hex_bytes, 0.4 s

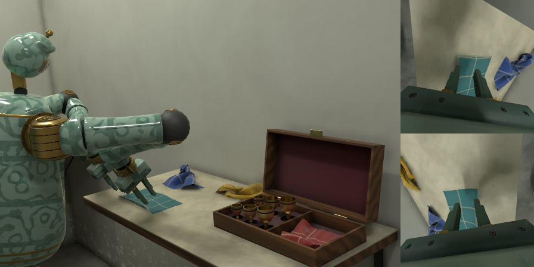R -215 529 1534, 40 87 30, -67 50 -55, 29. L -342 529 1706, 39 87 29, 69 -49 53, 29. Base. Camera 586, -2 21 98, 100 8 0

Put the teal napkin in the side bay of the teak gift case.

77C7FB77D74784AA9EB377658FF7E4938780AC7B99800800800
